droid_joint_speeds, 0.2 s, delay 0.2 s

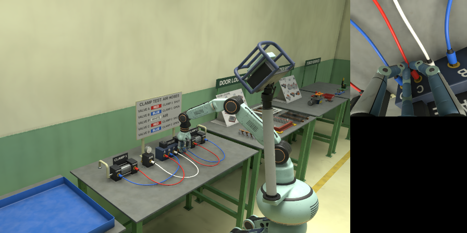R joints -14 36 72 -3 59 -14, 570 149 47, 3 0 -100, 86 50 3, 1, tips 0 -9 148, 9 4 147, -5 -3 140. Torso joints 162. Base. Camera -666 1526 932, 66 -68 -32, -71 -70 3

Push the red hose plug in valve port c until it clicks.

[-0.01, -0.06, 0.13, -0.01, -0.06, 0.01, 0.85, 0.000, 0.000, 0.000, 0.000, 0.000, 0.000, 0.000, 0.000, 0.000, 0.000, 0.000, 0.000, 0.00]
